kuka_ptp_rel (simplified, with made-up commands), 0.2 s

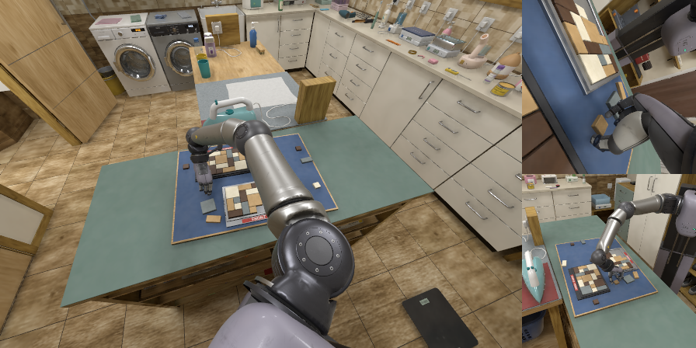R joints 94 43 46 53 149 88 23, 486 -281 28, 11 17 -98, -82 57 0, 22, tips 13 15 104, 13 64 105, 5 36 62, -8 34 55. Torso joints 827. Base. Head -57 52. Camera 93 -65 633, 34 -51 -79, -84 -55 0

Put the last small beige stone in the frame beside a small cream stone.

PTP_REL {A1 -1.95, A2 0.92, A3 4.35, A4 -0.25, A5 -3.20, A6 0.78, A7 1.15}
GRIP(21.9)
